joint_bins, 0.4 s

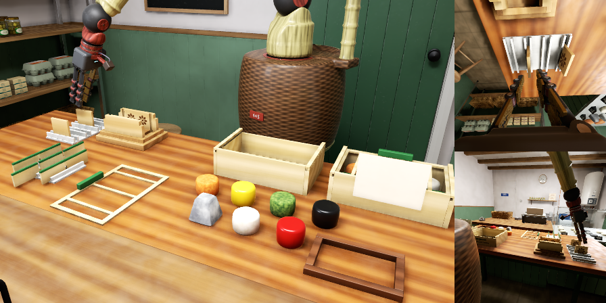R joints 28 23 54 59 -33 30 71, 625 -409 115, 13 -38 -92, 95 30 0, 30. Torso joints 352. Base. Camera 1177 797 472, -66 -63 -41, -69 72 0

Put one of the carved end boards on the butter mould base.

127 131 130 126 123 127 133 58 128 128 128 128
